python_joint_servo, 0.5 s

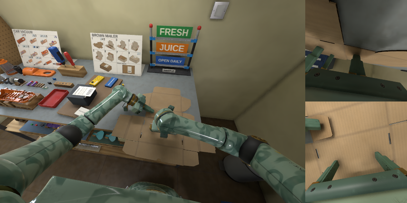R joints 54 15 -79 106 74 -120 123, 404 -12 797, 26 0 -97, -1 -100 0, 110. L joints 42 22 -38 73 110 -84 131, 520 68 804, -1 -79 -61, 100 -2 0, 0. Torso joints 305. Base. Head 8 50. Camera 153 11 1337, 64 9 -77, 14 -99 0
right.servo_j([0.942, 0.264, -1.371, 1.858, 1.292, -2.092, 2.139])
right.gripper.move(0.110)
left.servo_j([0.740, 0.387, -0.668, 1.273, 1.918, -1.465, 2.279])
left.gripper.move(0.000)
torso.move(0.305)
base.move(0.000, 0.000, 0.000)
head.move(0.140, 0.874)

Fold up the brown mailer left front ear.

right.servo_j([0.935, 0.264, -1.376, 1.846, 1.277, -2.076, 2.126])
left.servo_j([0.750, 0.485, -0.628, 1.380, 2.005, -1.552, 2.368])
left.gripper.move(0.001)
